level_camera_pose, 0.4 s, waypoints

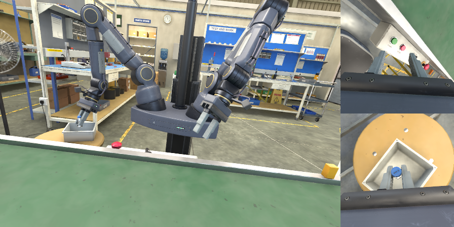R -426 356 802, -29 83 -47, -85 0 53, 17. L 133 231 534, -44 85 -29, -71 -53 -46, 50. Camera 1089, 3 31 95, 99 -10 0
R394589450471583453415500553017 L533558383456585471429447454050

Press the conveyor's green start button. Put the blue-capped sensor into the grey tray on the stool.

R393602451471584453415500552000 L533558383456585471429447453050
